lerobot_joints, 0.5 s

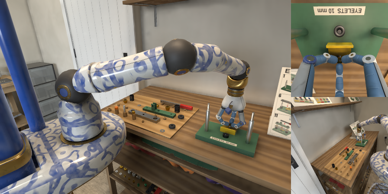R joints 55 72 57 64 -57 68 -74, 593 -286 41, 4 2 -100, 31 95 3, 12, tips 0 -14 133, 12 7 133, -12 7 132. Torso joints 538. Base. Camera -104 -559 464, 59 72 -38, 76 -65 -6
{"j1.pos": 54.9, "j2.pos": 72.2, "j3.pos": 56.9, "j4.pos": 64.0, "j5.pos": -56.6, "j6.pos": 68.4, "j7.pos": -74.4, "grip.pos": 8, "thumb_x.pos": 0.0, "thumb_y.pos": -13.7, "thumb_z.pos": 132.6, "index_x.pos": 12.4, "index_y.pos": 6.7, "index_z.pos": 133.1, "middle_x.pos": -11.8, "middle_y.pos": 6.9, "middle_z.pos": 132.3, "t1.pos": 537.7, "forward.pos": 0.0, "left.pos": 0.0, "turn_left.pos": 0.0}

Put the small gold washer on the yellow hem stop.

{"j1.pos": 54.7, "j2.pos": 73.1, "j3.pos": 56.3, "j4.pos": 63.9, "j5.pos": -56.9, "j6.pos": 67.4, "j7.pos": -74.4, "grip.pos": 0, "thumb_x.pos": 0.0, "thumb_y.pos": -11.1, "thumb_z.pos": 131.2, "index_x.pos": 6.4, "index_y.pos": 3.7, "index_z.pos": 129.1, "middle_x.pos": -7.2, "middle_y.pos": 4.0, "middle_z.pos": 129.4, "t1.pos": 537.7, "forward.pos": 0.0, "left.pos": -0.1, "turn_left.pos": 0.0}
